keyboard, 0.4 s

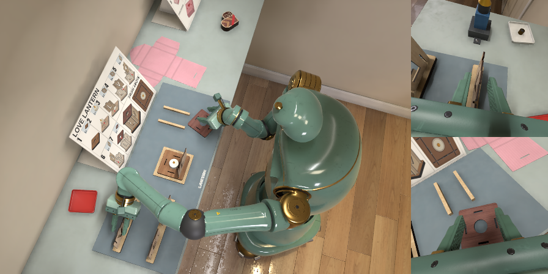R 63 1414 779, -54 72 44, 63 0 77, 54. L -245 1393 293, -20 72 -66, -96 1 30, 30. Camera 2299, 4 90 43, 100 -4 0

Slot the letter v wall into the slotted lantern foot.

L> f1 x29
